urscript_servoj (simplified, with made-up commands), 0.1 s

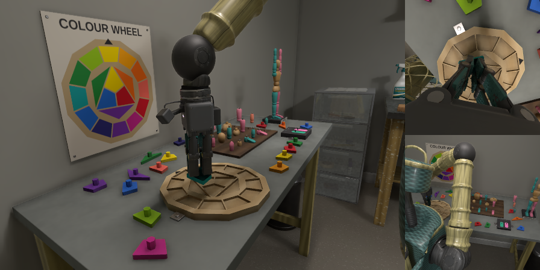R joints 139 -15 58 104 -38 -48 13, 479 306 84, 0 -1 -100, 94 -35 0, 8. Torso joints 509. Base. Camera 62 570 297, 80 -53 -27, -56 -83 -4
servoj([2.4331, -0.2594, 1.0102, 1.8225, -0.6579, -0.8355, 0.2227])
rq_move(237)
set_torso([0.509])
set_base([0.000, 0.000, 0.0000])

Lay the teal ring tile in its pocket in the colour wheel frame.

servoj([2.3644, -0.2698, 1.0671, 1.7811, -0.7476, -0.8887, 0.1694])
rq_move(254)
set_torso([0.510])
set_base([0.000, 0.000, 0.0001])
